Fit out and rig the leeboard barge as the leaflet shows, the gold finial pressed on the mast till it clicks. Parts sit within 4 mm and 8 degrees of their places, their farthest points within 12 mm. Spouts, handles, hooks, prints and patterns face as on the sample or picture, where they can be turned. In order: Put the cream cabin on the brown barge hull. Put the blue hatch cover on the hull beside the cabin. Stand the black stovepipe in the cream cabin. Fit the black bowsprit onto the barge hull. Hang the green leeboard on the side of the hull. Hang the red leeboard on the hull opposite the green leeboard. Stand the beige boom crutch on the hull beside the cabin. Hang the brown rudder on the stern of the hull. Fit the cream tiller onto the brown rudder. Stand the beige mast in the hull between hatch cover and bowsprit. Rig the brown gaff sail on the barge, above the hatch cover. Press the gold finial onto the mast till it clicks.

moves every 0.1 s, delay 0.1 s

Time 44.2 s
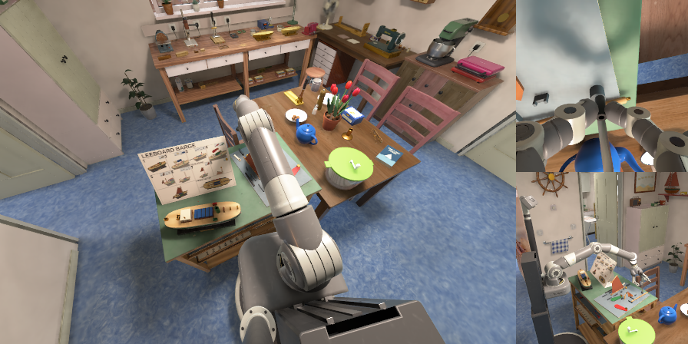C555 R506693461529593523471485595005t500484675i530602674m500512677r470599675e504592358

R482454468499490500500
R482454468499489500500
R482455469499489500500
R482455469499490499500
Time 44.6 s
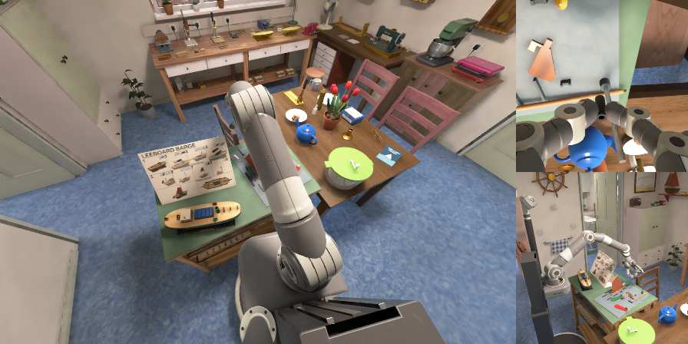C555 R498672447524593528456485588005t500484675i530602674m500512677r470598676e502566344

R481454469499490499500
R481455468499490500500
R482456467499489500500
R480458466499488500500
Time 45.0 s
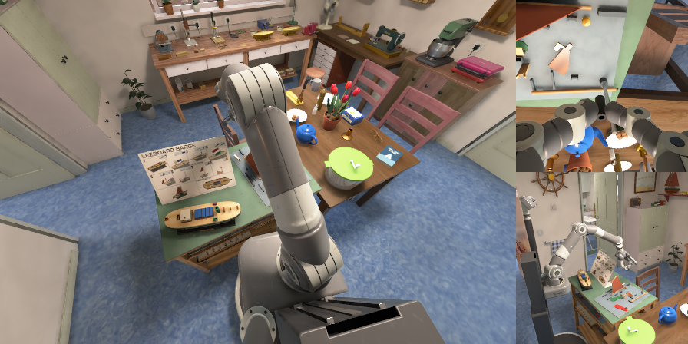C555 R489652433520593532442485580005t500484675i530602674m500512677r470598676e504548329

R478463463499487499500
R476469459499486499500
R474479455499485500500
R472487453499484500500
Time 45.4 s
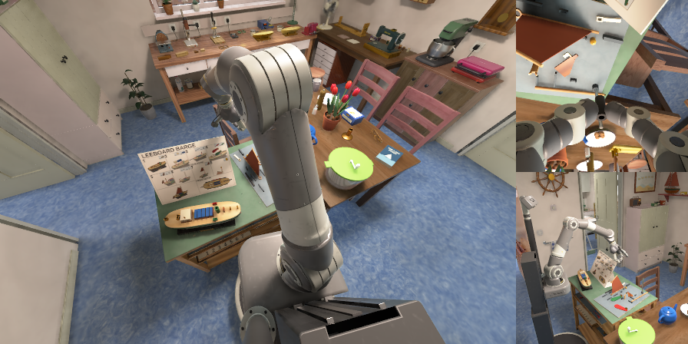C555 R479637416513593535426485566005t500484675i530602674m500512677r470598676e509535312

R471494452499483500500
R471498451499483500500
R471500450499483500500
R471500450499483500500
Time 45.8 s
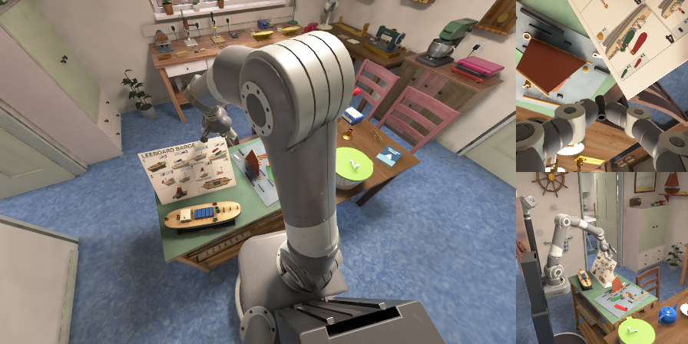C555 R466635394503593537411485544005t500484675i530602674m500512677r470598676e515528298

R471501451499483500500
R472503451500483500500
R473509452500483500500
R473515453499484500500
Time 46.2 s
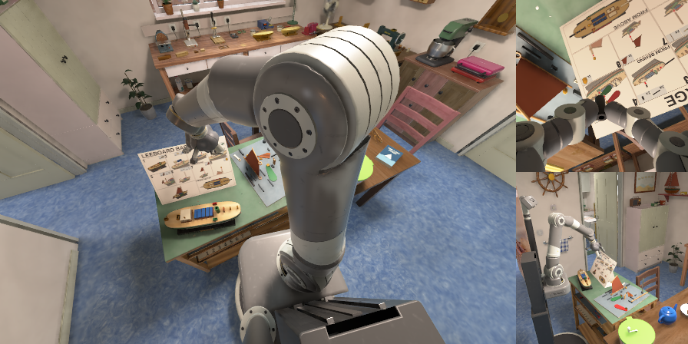C555 R453636372494593537403486519005t500484675i530602674m500512677r470598676e520524288

R473521456499484500500
R474526457499484500500
R475529457499485500500
R476531458499486500500
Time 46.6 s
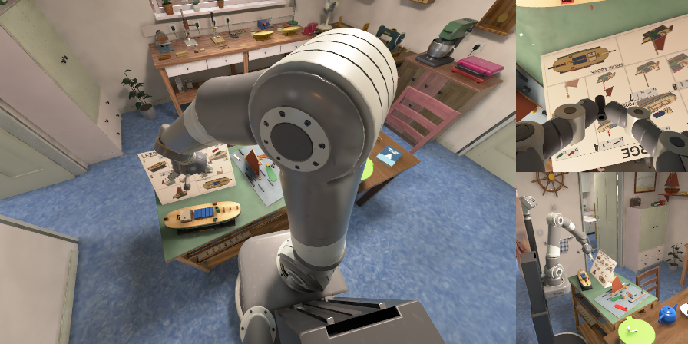C555 R441646352485593534401486495005t500484675i530602674m500512677r470598676e519524285

R476532460500486501500
R477534460500486501500
R477533461499486500500e475508500
R478533462499486500500e472510499
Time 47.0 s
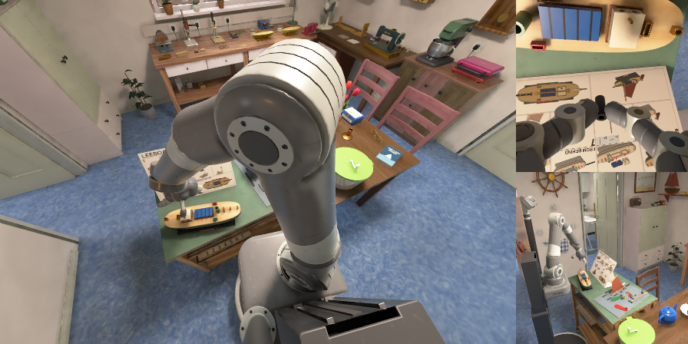C555 R430661334479593530404486474005t500484675i530602674m500512677r470598676e511526286

R481531468500488501500
R486527476500491501500
R493523486
R497519494499498500500
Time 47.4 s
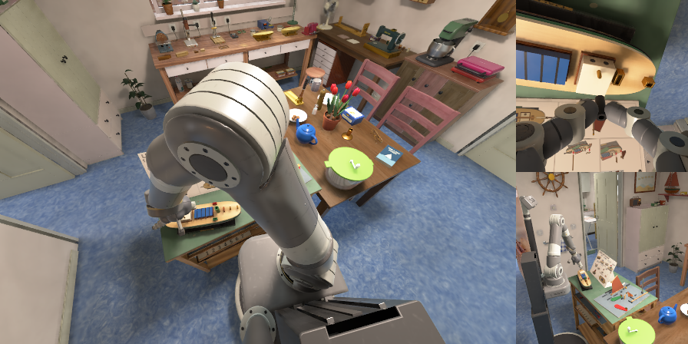C555 R422674321474593526410486459005t500484675i530602674m500512677r470598676e498530286

R500511498
R501503501
R501500500
hold
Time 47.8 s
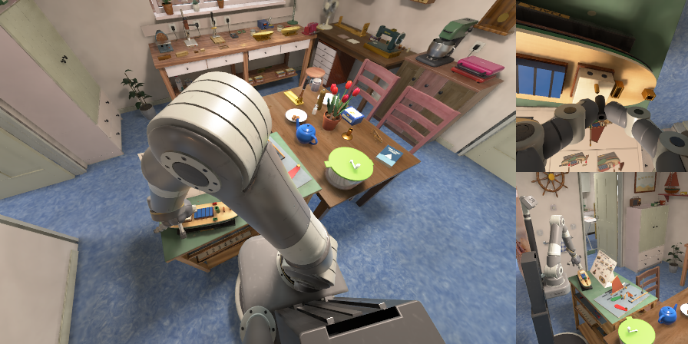C555 R422678321474593525410486458005t500484675i530602674m500512677r470598676e494532285

hold
R500503501501500498500
R501505501501500496500
hold
R500501501
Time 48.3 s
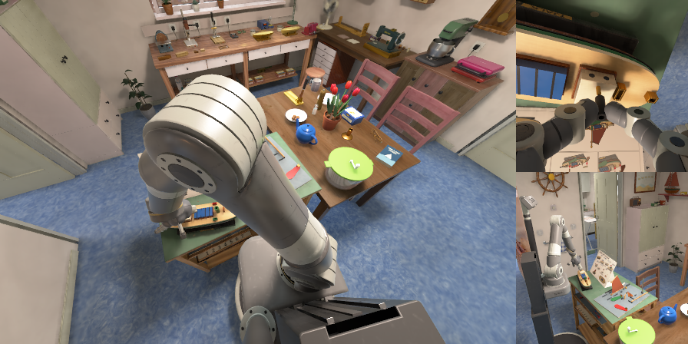C555 R422679321477594526410489458005t500484675i530602674m500512677r470598676e492533286

hold
hold
hold
hold
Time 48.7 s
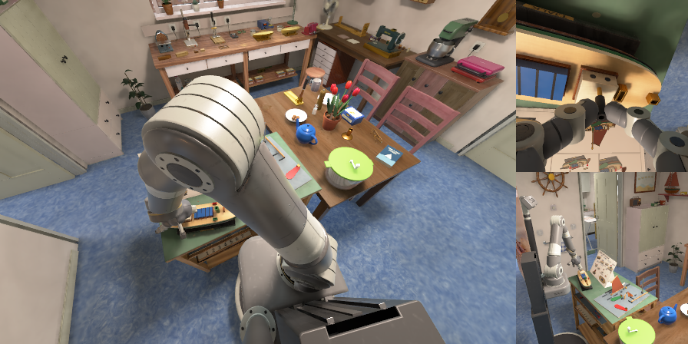C555 R422680321477594526410489458005t500484675i530602674m500512677r470598676e492533286

R501500500
R500501500
R500502499
R500502500
R501502500
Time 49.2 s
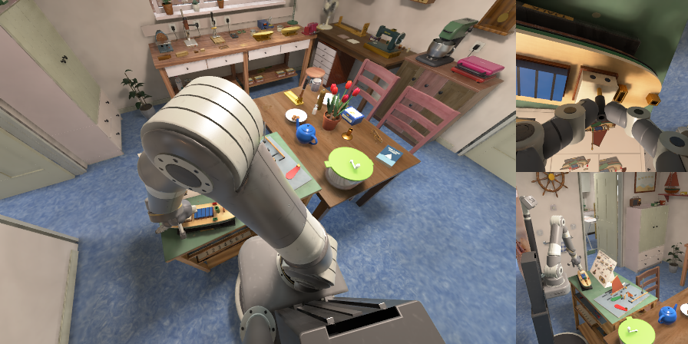C555 R422680321477594526410489458005t500484675i530602674m500512677r470598676e492534286

R500503500
R500505500
R501507500
R501508499
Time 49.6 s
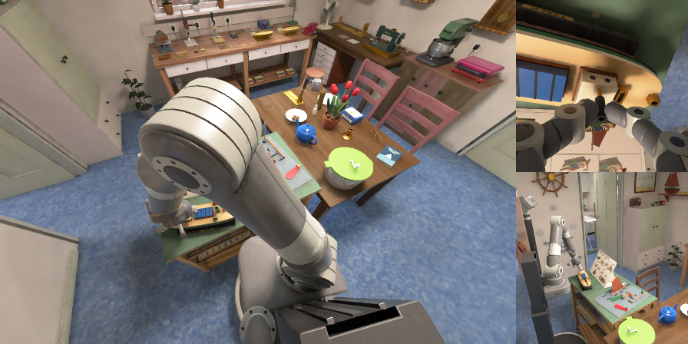C555 R422680321477594526410489458004t500485675i530602674m500512677r470598676e491534286

R500499500
hold
hold
hold
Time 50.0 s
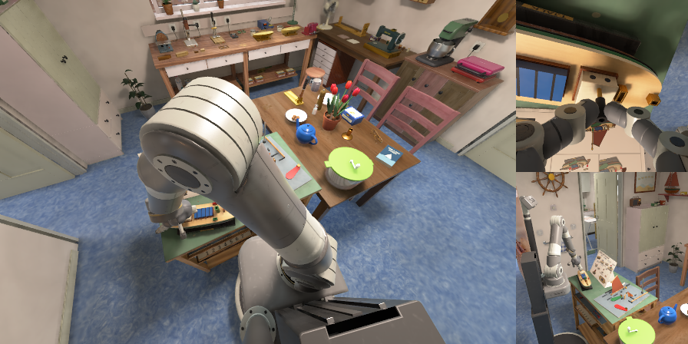C555 R422680321477594526410489458004t500485675i530602674m500512677r470598676e491534286

hold
hold
hold
R501499500
